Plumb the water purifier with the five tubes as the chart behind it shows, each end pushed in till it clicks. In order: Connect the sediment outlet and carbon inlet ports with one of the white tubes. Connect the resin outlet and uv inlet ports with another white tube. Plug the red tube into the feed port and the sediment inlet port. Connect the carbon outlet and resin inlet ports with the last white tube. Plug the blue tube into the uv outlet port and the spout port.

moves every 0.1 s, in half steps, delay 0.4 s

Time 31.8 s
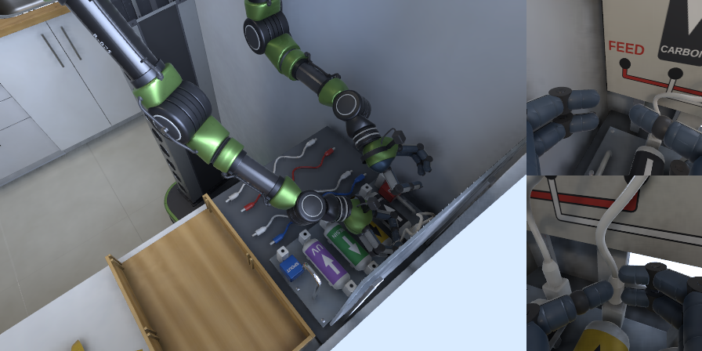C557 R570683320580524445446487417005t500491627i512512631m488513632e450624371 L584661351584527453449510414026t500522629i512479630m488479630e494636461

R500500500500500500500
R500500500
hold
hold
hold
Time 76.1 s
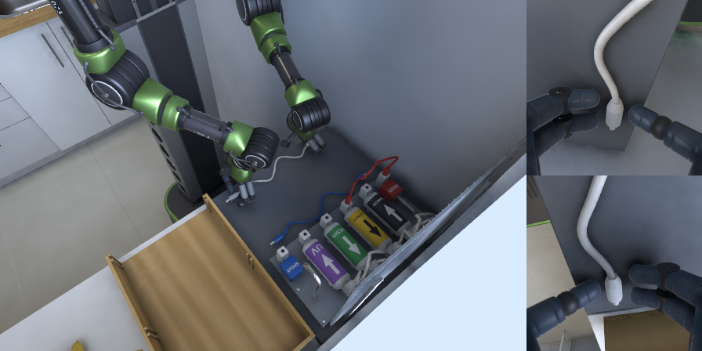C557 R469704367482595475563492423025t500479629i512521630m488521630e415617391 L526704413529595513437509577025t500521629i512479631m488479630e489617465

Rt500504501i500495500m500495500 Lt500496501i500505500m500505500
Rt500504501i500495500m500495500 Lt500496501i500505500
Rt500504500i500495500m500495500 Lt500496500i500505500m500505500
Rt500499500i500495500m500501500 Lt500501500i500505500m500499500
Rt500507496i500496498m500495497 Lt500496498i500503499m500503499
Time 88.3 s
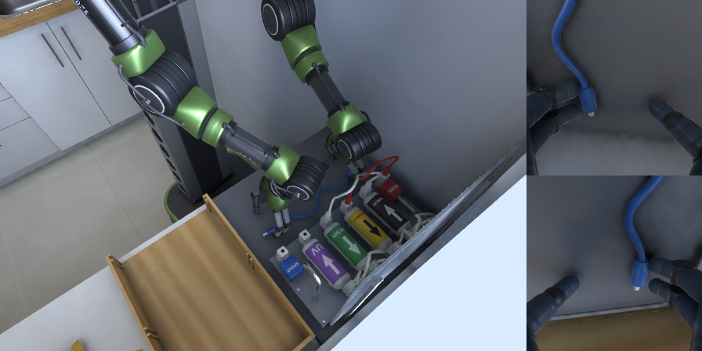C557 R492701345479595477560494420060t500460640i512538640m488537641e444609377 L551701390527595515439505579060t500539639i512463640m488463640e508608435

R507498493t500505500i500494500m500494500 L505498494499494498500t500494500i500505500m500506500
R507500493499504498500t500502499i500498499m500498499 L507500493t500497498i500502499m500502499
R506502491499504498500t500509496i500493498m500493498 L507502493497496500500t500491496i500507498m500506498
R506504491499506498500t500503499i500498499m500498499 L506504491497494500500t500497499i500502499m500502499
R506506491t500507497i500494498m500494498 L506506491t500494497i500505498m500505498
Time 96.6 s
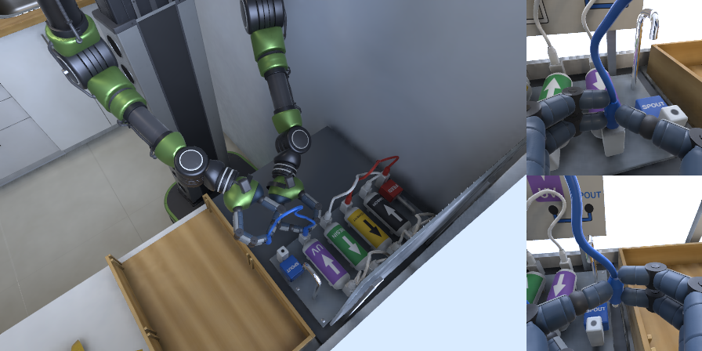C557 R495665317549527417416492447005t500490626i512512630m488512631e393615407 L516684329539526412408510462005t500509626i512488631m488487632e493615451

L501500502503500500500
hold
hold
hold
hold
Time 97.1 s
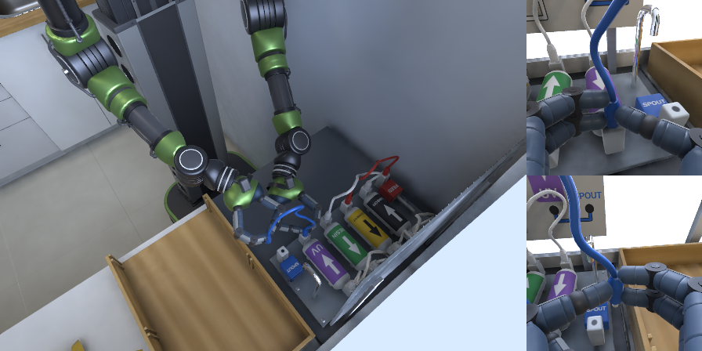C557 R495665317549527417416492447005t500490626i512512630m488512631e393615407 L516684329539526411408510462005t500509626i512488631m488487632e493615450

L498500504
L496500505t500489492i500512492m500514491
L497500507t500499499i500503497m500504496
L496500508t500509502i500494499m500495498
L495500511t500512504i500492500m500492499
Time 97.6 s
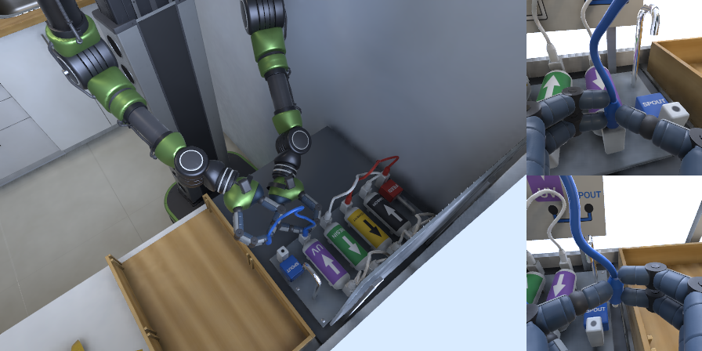C557 R495665317549527417416492447005t500490626i512512630m488512631e393615407 L516684329539526412408510463005t500509626i512488631m488487632e493615451

R500500503 L492498513t500513504i500491500m500491500
R501500504 L491492521t500507502i500495501m500495501
R503502505 L484488536500498497500t500502500i500498500
R510506510499498498500 L477482561498498494500
R514512517498498497500 L478480580497500495500
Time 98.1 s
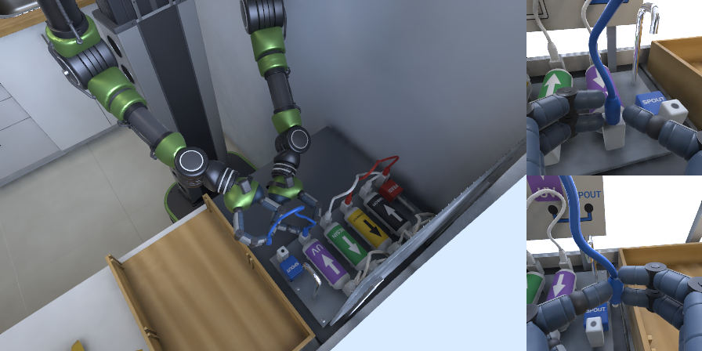C557 R495665317549527417416492447005t500490626i512512630m488512631e393615407 L515684330539526412408510462022t500520629i512481631m488481630e492616453

R522520524496498498500 L510486579496506498500
R527528525496498498500 L547492565495510503500
R528538515 L572488556498508504500
R524544500 L576480551501502504500
R519544489 L551470550502496503500
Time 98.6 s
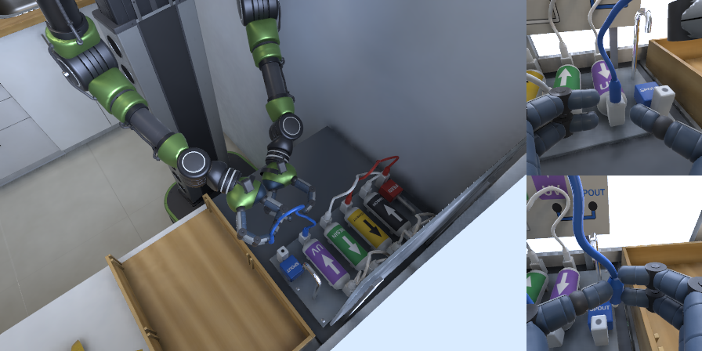C557 R497667318550526418416493446005t500490626i512512630m488512631e393616406 L512682341540525412408512462026t500522629i512479631m488479631e489617464

R513536488500502500500 L523466543503492500500
R507522493 L502474530
R502512499
hold
R500502500501500502500 L500498500500498500500
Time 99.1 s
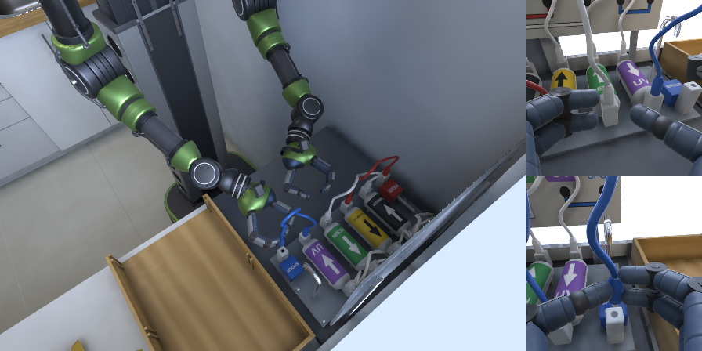C557 R502675319551525418416493446005t500490626i512512630m488512631e398617401 L525678352536526411407509465026t500522629i512479631m488479631e486617472

hold
hold
hold
hold
hold
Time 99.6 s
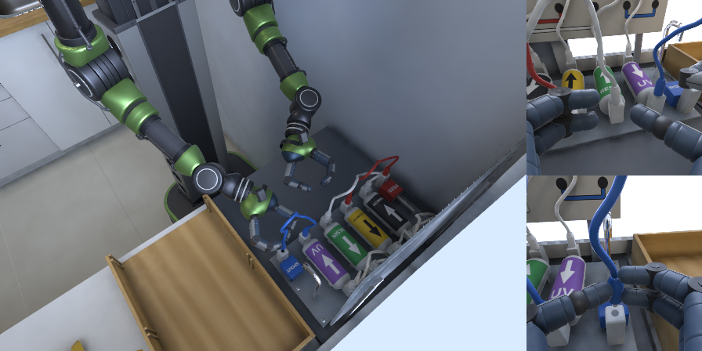C557 R503677318550525417416492447005t500490626i512512630m488512631e401617399 L525675355539526412408510463026t500522629i512479631m488479631e484617477

hold
R500502503498500501500
R498506504
R499510506498502504500
R498512504
R500512503
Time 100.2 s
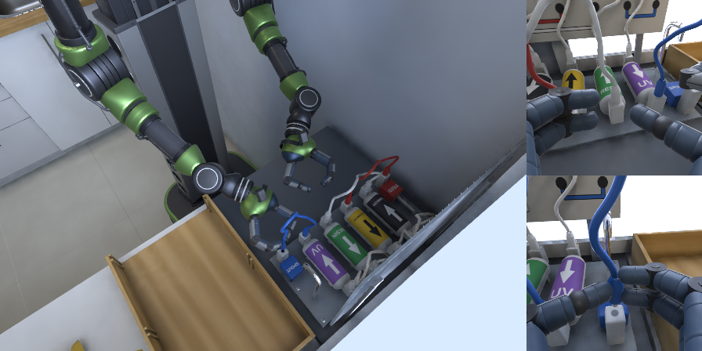C557 R503677318550525417416492447005t500490626i512512630m488512631e400617399 L525675355539527412408510462026t500522629i512479631m488479631e484617477

R500514503500500500500
R500514503
R498514501
R498514501
R497514502t500511494i500489494
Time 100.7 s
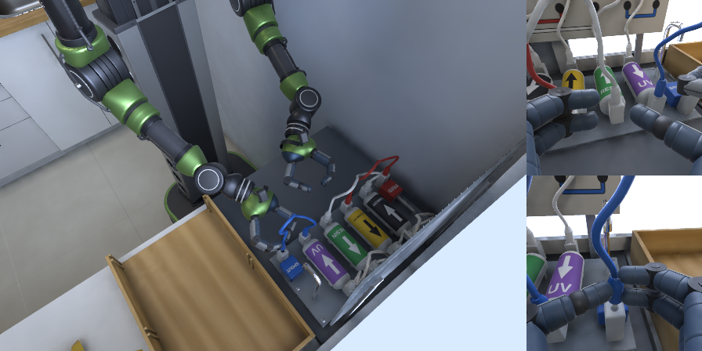C557 R503679319549526417415490448005t500490626i512512630m488512631e401617398 L525675355539526412408510462026t500522629i512479631m488479631e484617477

R497516502t500512493i500487493m500486492
R497518502t500514491i500486492m500485490
R497518502t500515490i500485491m500484490
R495522503
R495524503
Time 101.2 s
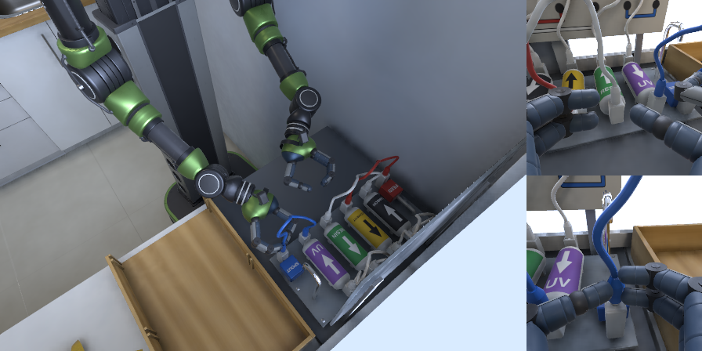C557 R503682319549525417415490447005t500490626i512512630m488512631e403617397 L525675355539526412408510462026t500522629i512479631m488479631e484617477

R495528503 L500500500
R495528503
R493530505
R500500500500500500500
hold
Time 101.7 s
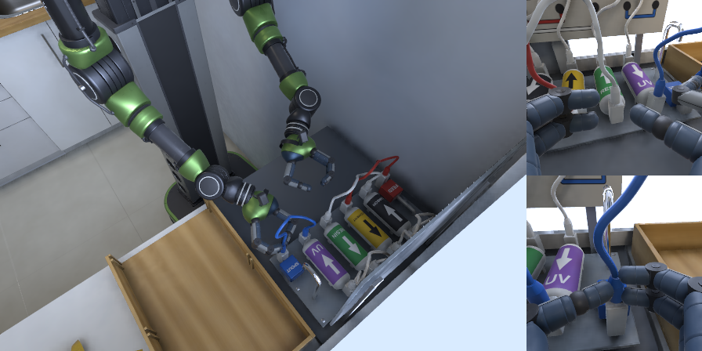C557 R503684319549524417416490447005t500491626i512512630m488513632e404617396 L525675355539526412408510462026t500522629i512479631m488479631e484617477

hold
hold
hold
hold
Rt500513491
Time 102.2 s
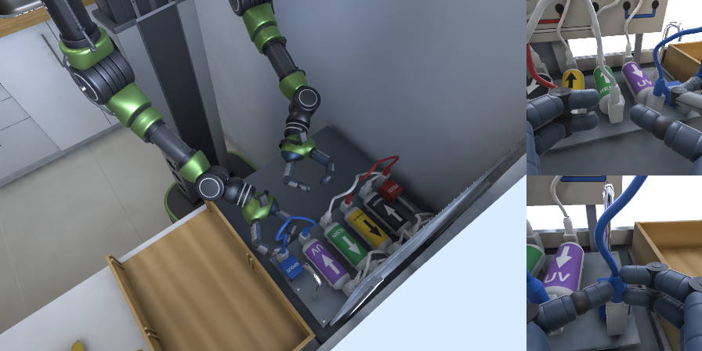C557 R503684319549524417416490447005t500491626i512513631m488513632e404617396 L525675355539526412408510462026t500522629i512479631m488479631e483617477

R500500503t500508495i500490494m500488492 L501500502
Rt500497501i500500498m500499497
R498500504t500488504i500507500m500506499
R496500508t500487504i500508500m500508499 L503498500
R494496512t500487503i500508500m500508500 L504498502500502500500
R486492522500498500500t500495501i500504500m500504500 L508498501
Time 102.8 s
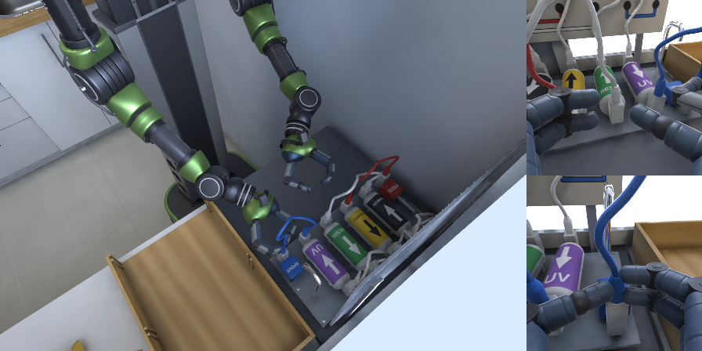C557 R503684319549524417416490447005t500491626i512513631m488513632e404617396 L525675355539526412408510462026t500522629i512479631m488479631e483617477

R478486538500498503500t500499500i500501500m500501500 L515498504498504501500
R461480562500496503500 L525498507497506502500
R449472583501494502500t500501500i500499500 L531492512497508502500
R435466591502490499500 L530480521
R429458583500488497500 L520466535
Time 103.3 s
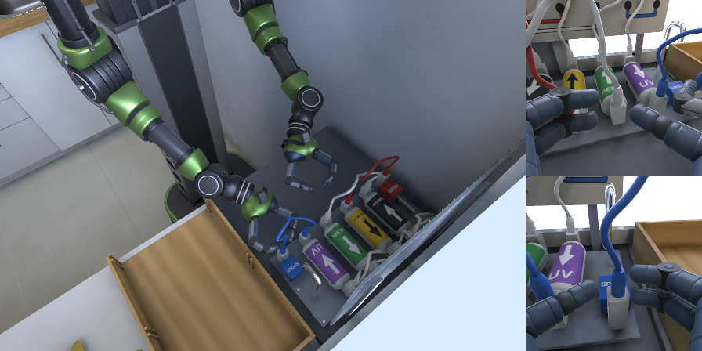C557 R502684321550524417416490447027t500477630i512522630m488521631e403617397 L526675355538527411408510463026t500522629i512479631m488479631e484617477

R425454544498496497500 L496448552502498499500
R428450502498504497500 L475434565503492498500
R438456475499510498500 L467434563
R453466472499512498500 L468446552500492497500
R472480481 L481466531
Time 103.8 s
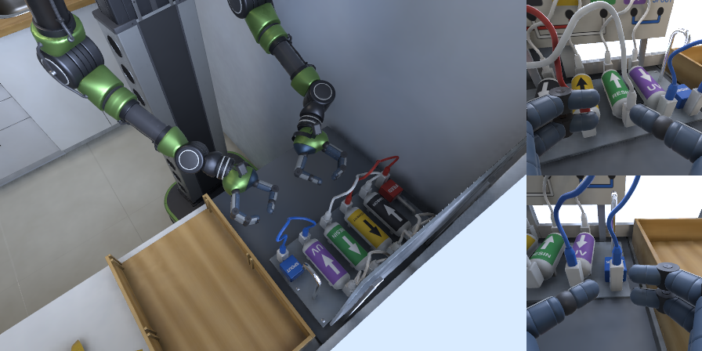C557 R490677338554526420419490442026t500478629i512521630m488521631e385614406 L532671359534526410406508467026t500522629i512479631m488479631e483617476

R487490489
hold
hold
hold
hold
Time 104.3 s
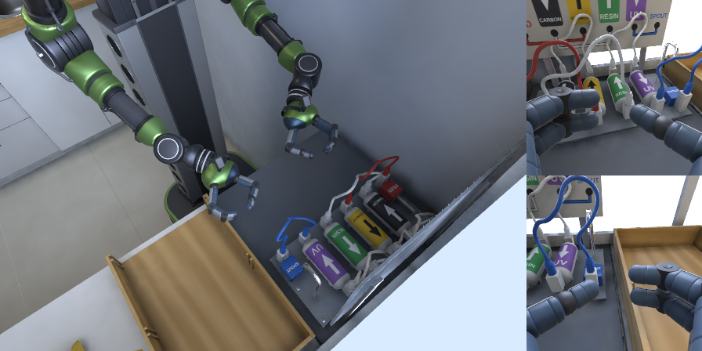C557 R479670335550524417416491447026t500478629i512521630m488521631e378610416 L526660370539527412408510462026t500522629i512479631m488479631e472614490

hold
hold
hold
hold
hold
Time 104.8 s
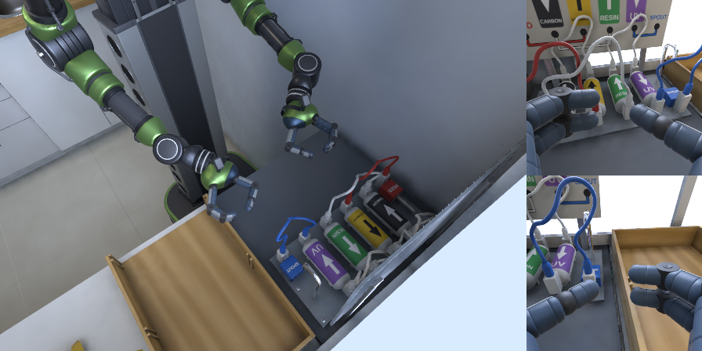C557 R479670334550524417416491447026t500478629i512521630m488521631e378610416 L526660370539526412408510462026t500522629i512479631m488479631e472614490

hold
hold
hold
hold
hold
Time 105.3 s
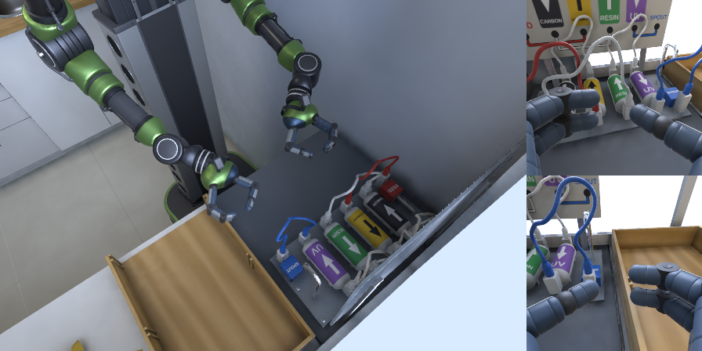C557 R479670334550524417416491447026t500478629i512521630m488521631e378610416 L526660370539526412408510462026t500522629i512479631m488479631e472614490

hold
hold
hold
hold
hold
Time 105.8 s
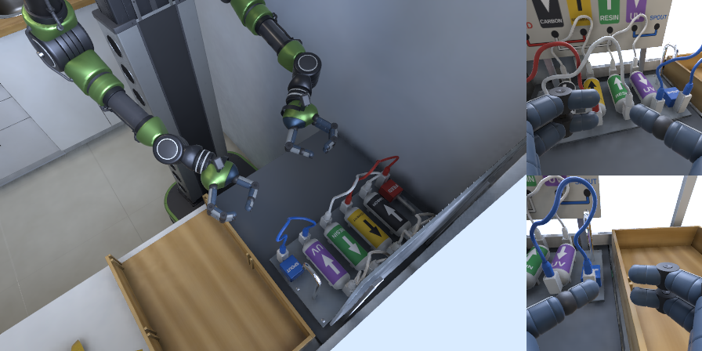C557 R479670334550524417416491447026t500478629i512521630m488521631e378610416 L526660370539526412408510462026t500522629i512479631m488479631e472614490

done
